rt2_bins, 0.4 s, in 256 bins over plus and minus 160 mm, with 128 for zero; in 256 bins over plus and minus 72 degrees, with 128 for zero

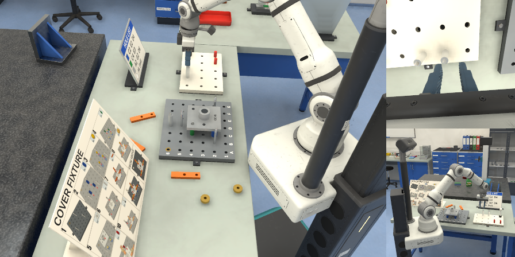R 629 209 965, -1 1 -100, -89 46 1, 28. Base. Camera -497 772 1816, 63 -34 -70, -44 -90 4

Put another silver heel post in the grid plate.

0 134 123 117 128 128 128 190 128 128 128
